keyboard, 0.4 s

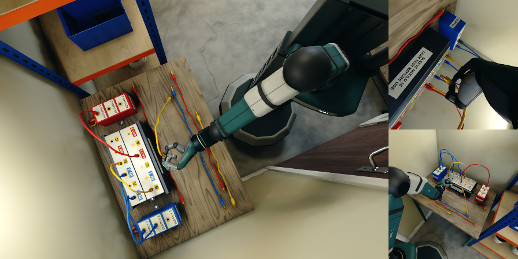R -129 860 7, -96 24 12, -12 1 -99, 0, tips 18 35 106, 18 56 108, 6 44 63. Base. Camera 1032, -1 99 12, 100 1 0

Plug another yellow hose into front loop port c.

> a67 f10 s28 i2 j3
